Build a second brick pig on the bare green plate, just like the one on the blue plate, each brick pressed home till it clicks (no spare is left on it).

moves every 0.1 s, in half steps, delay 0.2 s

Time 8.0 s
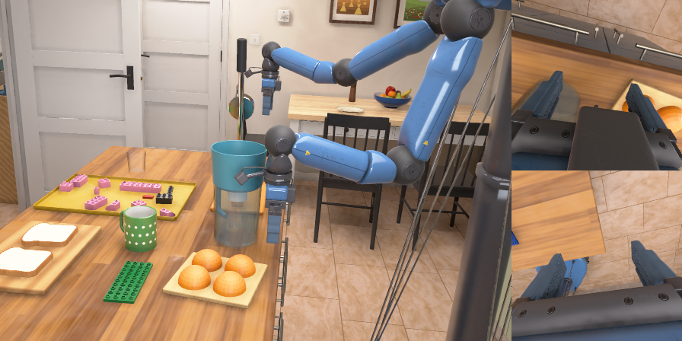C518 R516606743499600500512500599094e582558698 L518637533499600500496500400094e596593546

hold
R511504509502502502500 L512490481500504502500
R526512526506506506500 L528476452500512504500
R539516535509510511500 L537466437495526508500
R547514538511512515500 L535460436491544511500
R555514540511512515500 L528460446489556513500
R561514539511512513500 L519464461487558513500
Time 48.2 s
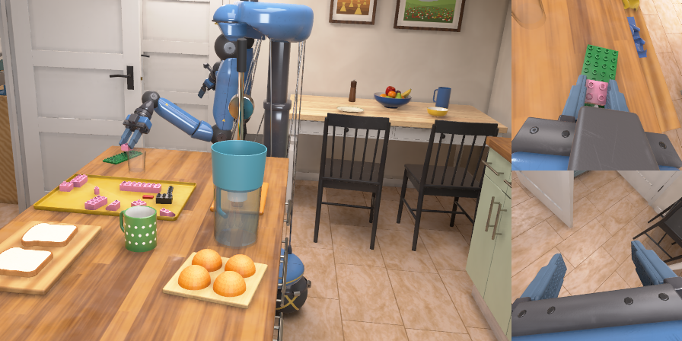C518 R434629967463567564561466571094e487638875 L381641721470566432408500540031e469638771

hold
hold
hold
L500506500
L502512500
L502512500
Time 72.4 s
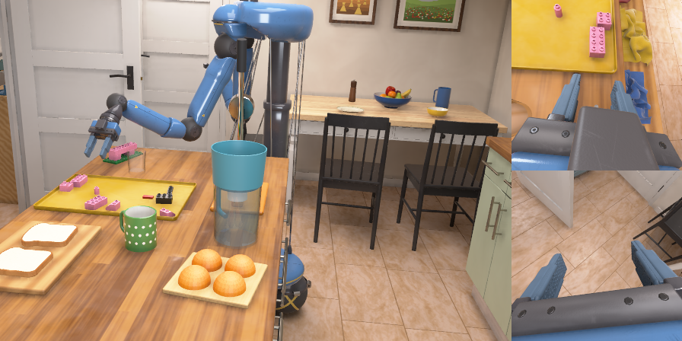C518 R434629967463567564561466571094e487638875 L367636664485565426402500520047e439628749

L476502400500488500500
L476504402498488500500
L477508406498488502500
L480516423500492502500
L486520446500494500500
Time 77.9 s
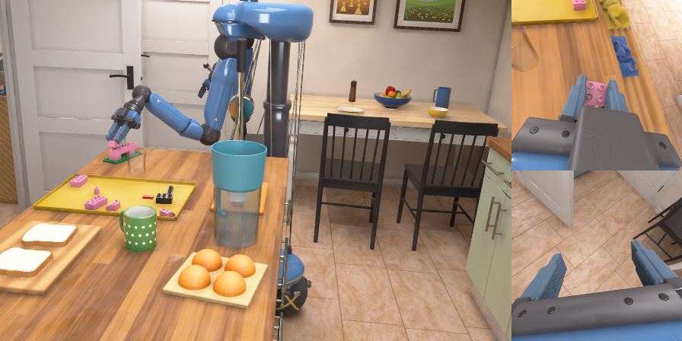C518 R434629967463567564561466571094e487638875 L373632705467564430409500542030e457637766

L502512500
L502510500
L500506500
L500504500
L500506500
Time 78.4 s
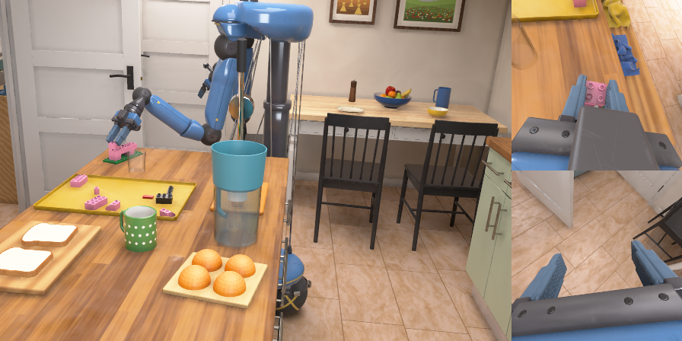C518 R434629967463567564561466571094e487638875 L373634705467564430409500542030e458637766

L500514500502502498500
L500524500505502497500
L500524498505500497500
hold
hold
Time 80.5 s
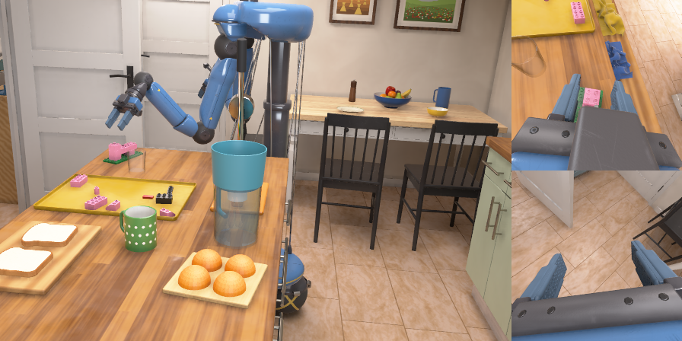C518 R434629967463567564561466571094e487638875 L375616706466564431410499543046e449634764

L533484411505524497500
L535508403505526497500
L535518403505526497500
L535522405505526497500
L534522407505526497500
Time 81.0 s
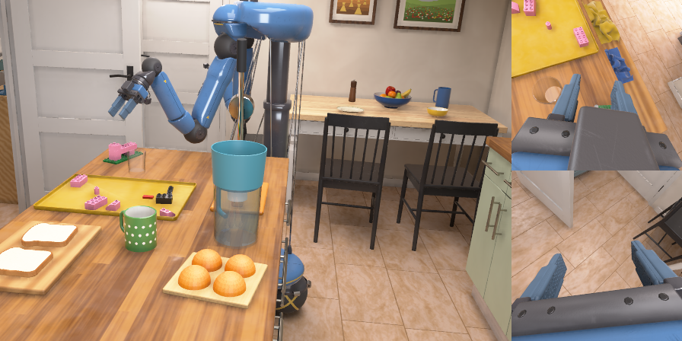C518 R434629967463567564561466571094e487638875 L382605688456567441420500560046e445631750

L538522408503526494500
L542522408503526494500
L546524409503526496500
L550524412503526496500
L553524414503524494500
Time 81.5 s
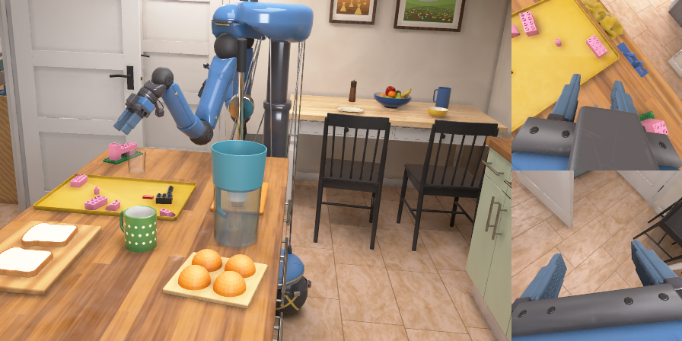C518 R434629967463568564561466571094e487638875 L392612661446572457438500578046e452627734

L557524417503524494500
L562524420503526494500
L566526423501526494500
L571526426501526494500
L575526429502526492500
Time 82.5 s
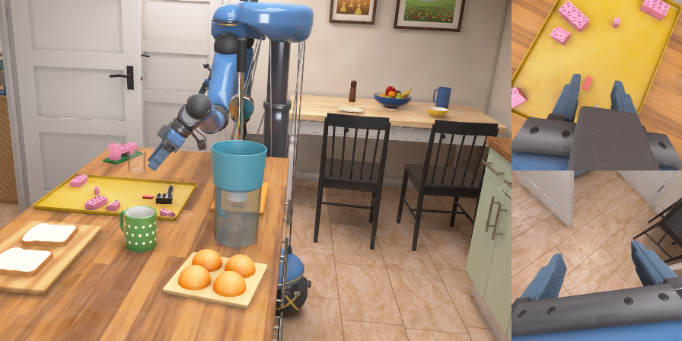C518 R434629967463567564561466571094e487638875 L428626617439579490483499599046e469603699

L522560482500506498500
L507544493498502498500
L502520498
hold
hold
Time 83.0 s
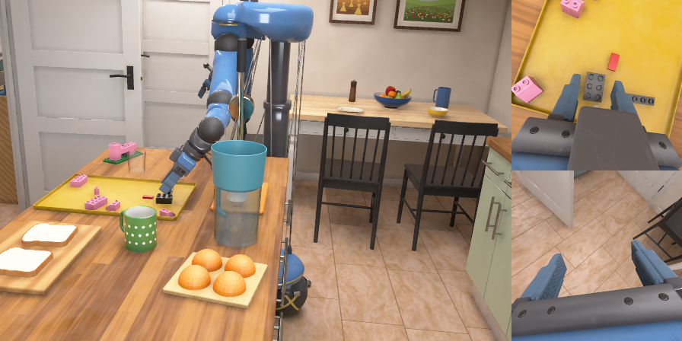C518 R434629967463567564561466571094e487638875 L437640609441580497494499600046e473589691

L498500500
L494510501
L488520500
L488524500
L490522500
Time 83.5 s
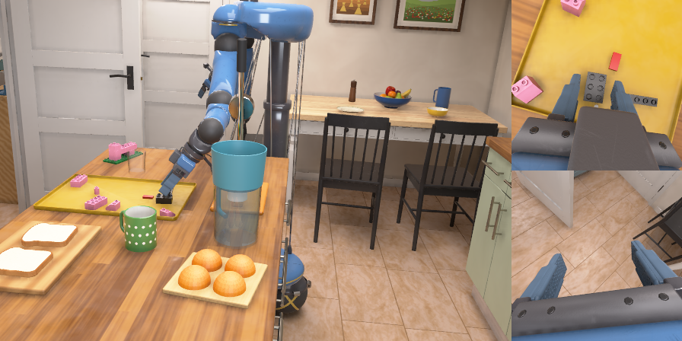C518 R434629967463567564561466571094e487638875 L437642609441581496494500600046e473590691

L494516499
L498510500
hold
hold
L500500500500500500460
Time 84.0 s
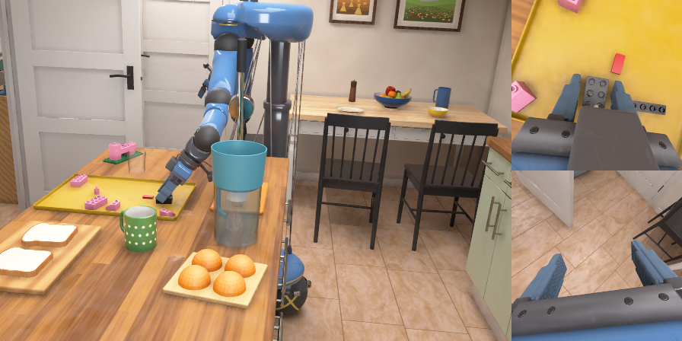C518 R434629967463567564561466571094e487638875 L435647609441581496494500600046e472588690

L500500500500500500460
L500500500500500500460
hold
hold
L500500500500500500467
hold
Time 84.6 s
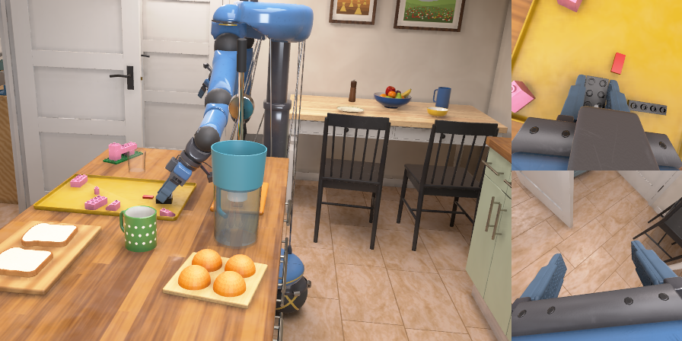C518 R434629967463567564561466571094e487638875 L435647609441581496494500600031e472588690

hold
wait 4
L493472507500496500500
L483446515500494500500
L472442529500490500500
L461448543500486500500
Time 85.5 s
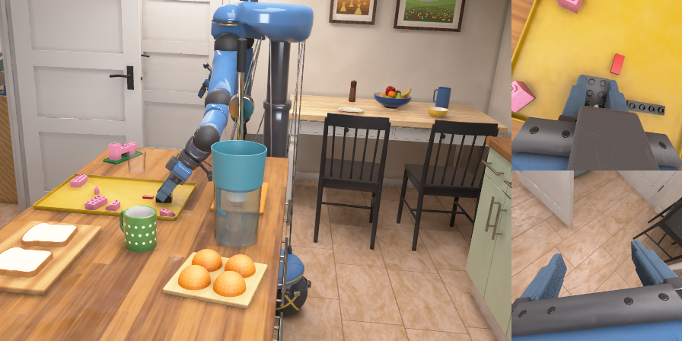C518 R434629967463567564561466571094e487638875 L434645609441581496493500600030e472591692

L451454554500484500500
L442458560502480500500
L434460567502476502500
L433460573500476502500
L435462575500476500500
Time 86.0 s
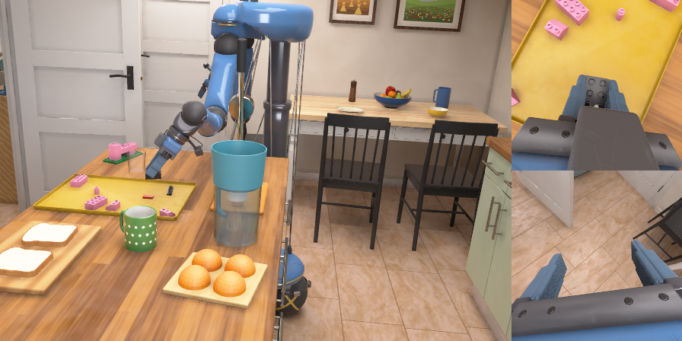C518 R434629967463567564561466571094e487638875 L423631621443581487478500598030e466608704

L437468575502476500500
L440474580502474500500
L445480583500474500500
L447486586500476502500
L450492588502476502500
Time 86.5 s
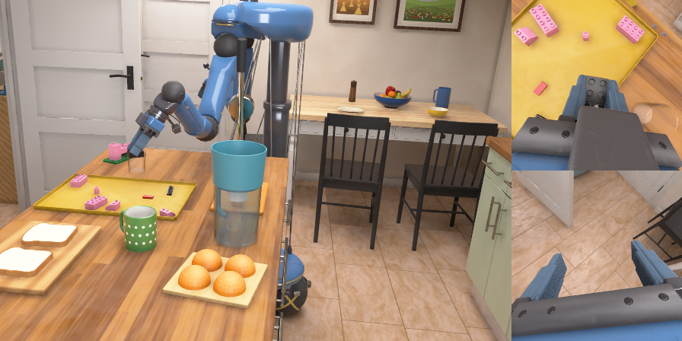C518 R434629967463567564561466571094e487638875 L405622642448581473455500589030e457620720

L456496591502474500500
L460502594500474500500
L463508597500474500500
L467512598500476500500
L469514596500476500500
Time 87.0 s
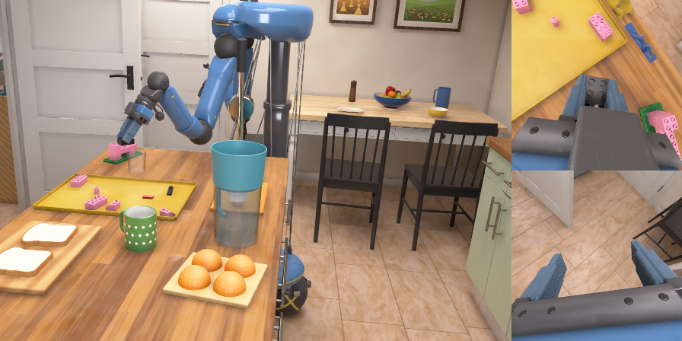C518 R434629967463567564561466571094e487638875 L392620668456581461434500575030e451628737

L469518596502476500500
L471520596502476500500
L471520596500476500500
L474518591500478500500
L480518572502482500500
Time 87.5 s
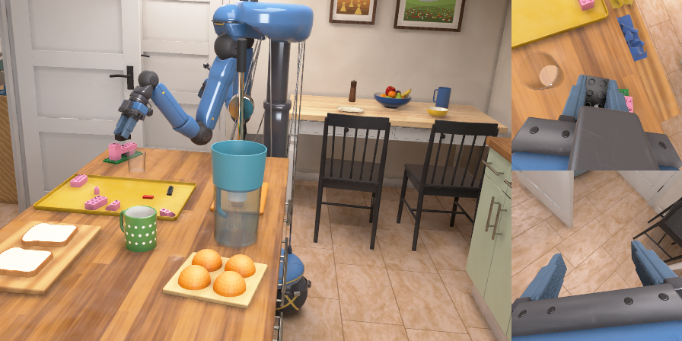C518 R434629967463567564561466571094e487638875 L383624695466581451418500557030e450633755

L484516550502488500500
L490516531502492500500
L497516518
hold
L500502502500500500500
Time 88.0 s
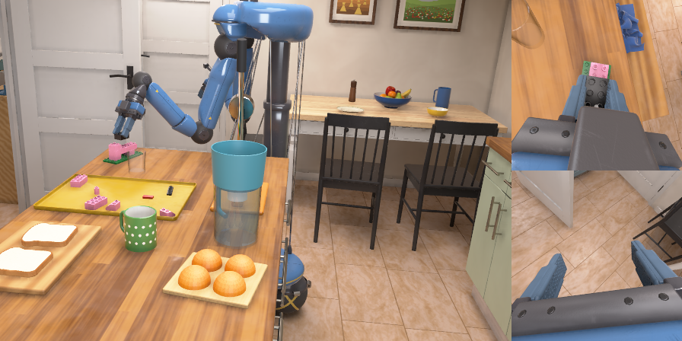C518 R434629967463568564561466571094e487638875 L378629713474581447410500543030e450635763

hold
hold
hold
L498506500
L498516500500500498500
L498522500
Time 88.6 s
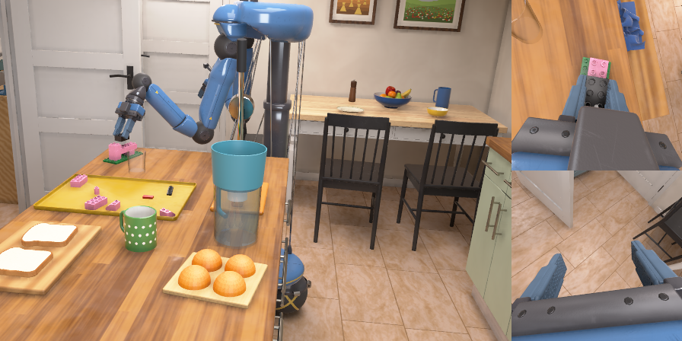C518 R434629967463567564561466571094e487638875 L378630714474581447410500543030e451635764

L500524500
L500518498
L499508496
L498504498
L500504500
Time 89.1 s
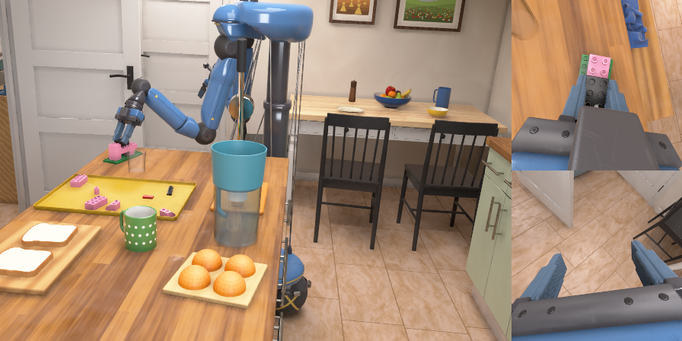C518 R434629967463567564561466571094e487638875 L377636713475581447410500543030e453636765

L500504500
L500504500
L500516500
L500526500502500498500
L500528500
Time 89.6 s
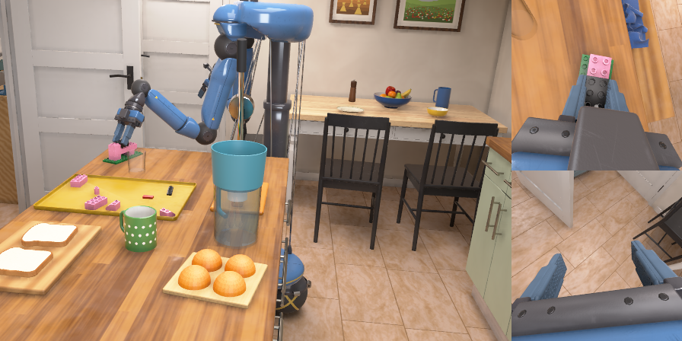C518 R434629967463567564561466571094e487638875 L377636713475581447410500543030e453636765

hold
hold
L500512500502500498500
L500502500500500500516
L500500500
hold
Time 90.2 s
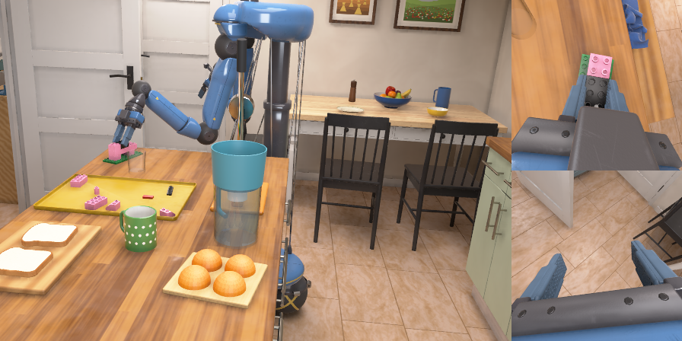C518 R435629967463568564561466571094e487638875 L377637713474580446410500543030e454636765

hold
L500498500
hold
L500494498
L505468497
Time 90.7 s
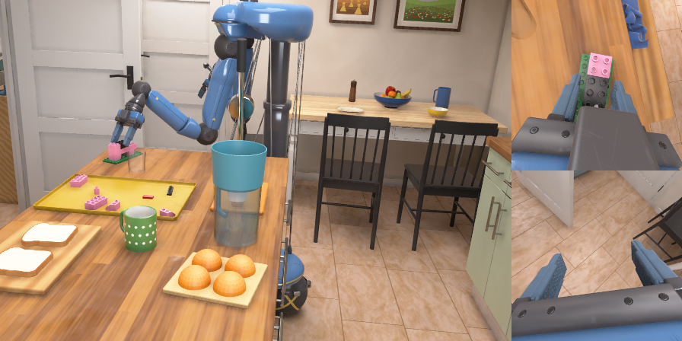C518 R434629967463567564561466571094e487638875 L377637713474580446410500543046e454636765

L510442490
L512436458498498502500
L513446423496498501500
L513462403494498501500
L510474396493498503500
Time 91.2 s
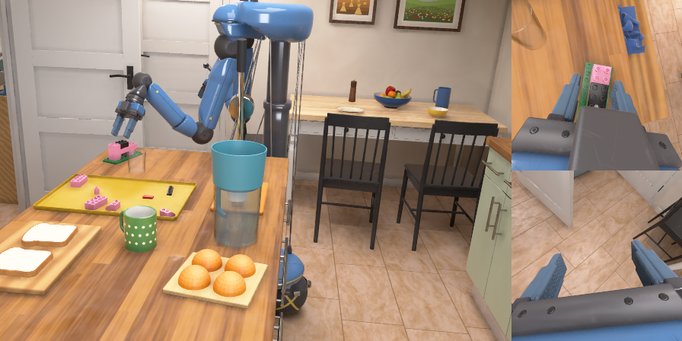C518 R434629967463568564561466571094e487638875 L379627709474580446409499542046e449634762

L510480394493498503500
L510482394495498503500
L510484396495498503500
L510490396493498503500
L510498394493498503500
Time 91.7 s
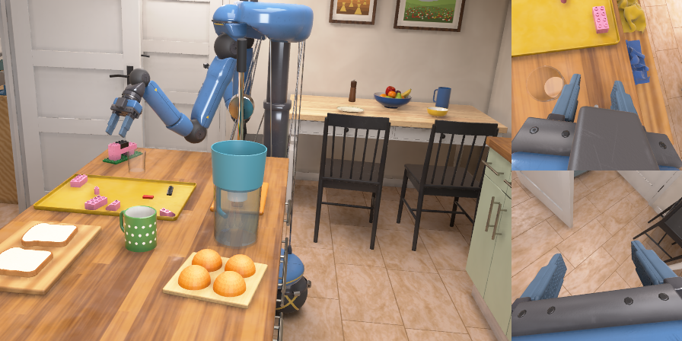C518 R434629967463567564561466571094e487638875 L382619680473577441409500541046e444630749

L510502394493498503500
L510508394493498503500
L510514396493498503500
L509520398493498503500
L509524398493498503500
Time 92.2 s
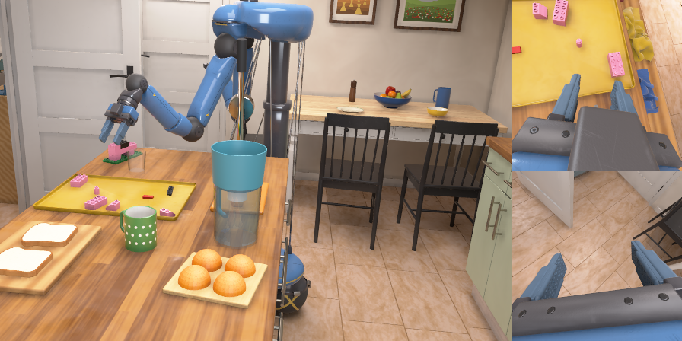C518 R434629967463567564561466571094e487638875 L385619651473573437408500539046e443625735

L507530400493498503500
L507534401494498501500
L509536402493498503500
L509538402
L508540406495498503500
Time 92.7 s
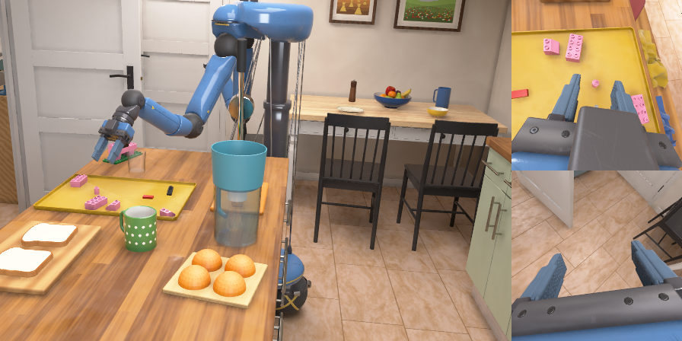C518 R434629967463567564561466571094e487638875 L387626622473569433407500537046e443618723

L507540412493498503500
L505540430
L503536454496500501500
L500522478
hold
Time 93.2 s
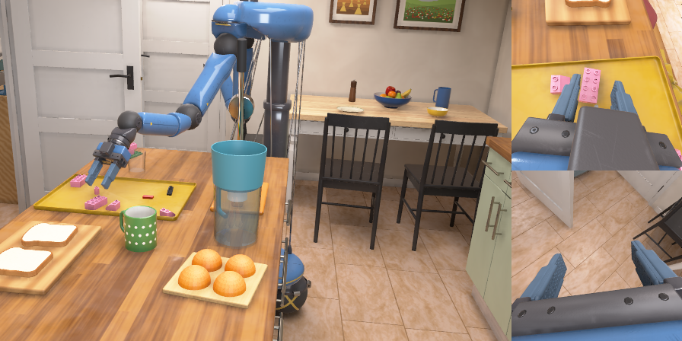C518 R434629967463567564561466571094e487638875 L390637597473565429407500536046e442606709

L498500502
hold
L498504500
L495512495
L494520489
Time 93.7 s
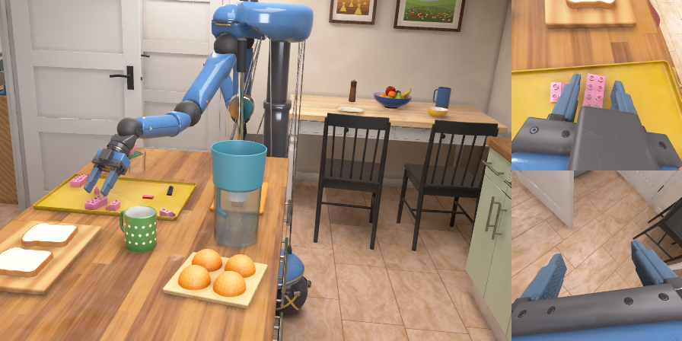C518 R434629967463567564561466571094e487638875 L390640594473564428407500536046e442603707

L494526487
L496524489
L497516493
L498510498
hold
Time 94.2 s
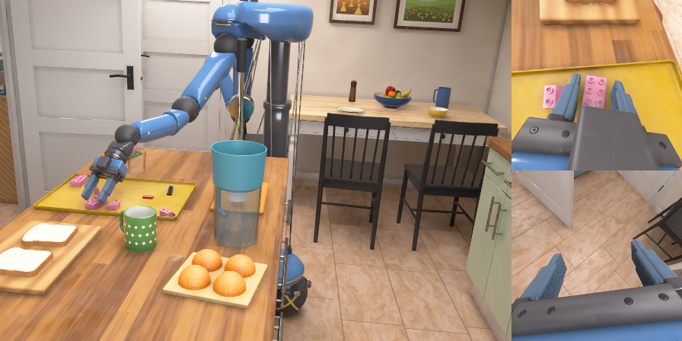C518 R434629967463567564561466571094e487638875 L389645591473564428407500536046e441599704

hold
L502500500500500500460
L502502500500500500460
L500500500500500500460
hold
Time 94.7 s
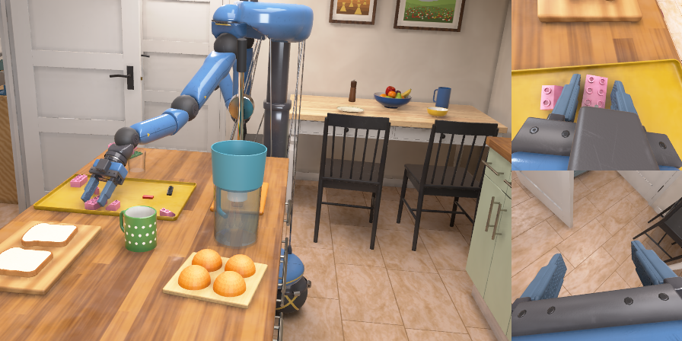C518 R434629967463567564561466571094e487638875 L389647591473564428407500536046e440598704

L500500500500500500463
hold
hold
L500500500
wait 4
L500472512
L499444528
